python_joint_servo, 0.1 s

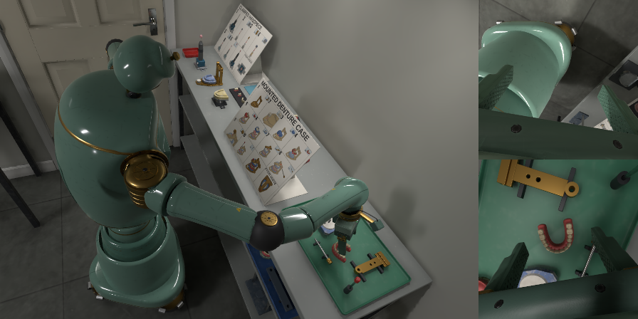R joints 104 49 -98 64 -134 96 45, 642 -469 935, 19 -28 -94, -83 -55 0, 82. L joints -17 86 -52 125 -156 32 -23, 113 339 650, -8 -26 -96, 96 24 -15, 110. Torso joints 260. Base. Camera 74 -733 1744, 32 61 -72, 93 -35 11
right.servo_j([1.822, 0.848, -1.707, 1.116, -2.336, 1.674, 0.782])
right.gripper.move(0.082)
left.servo_j([-0.305, 1.493, -0.904, 2.189, -2.715, 0.567, -0.394])
left.gripper.move(0.110)
torso.move(0.260)
base.move(0.000, 0.000, 0.000)

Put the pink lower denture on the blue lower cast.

right.servo_j([1.772, 0.833, -1.707, 1.083, -2.345, 1.628, 0.805])
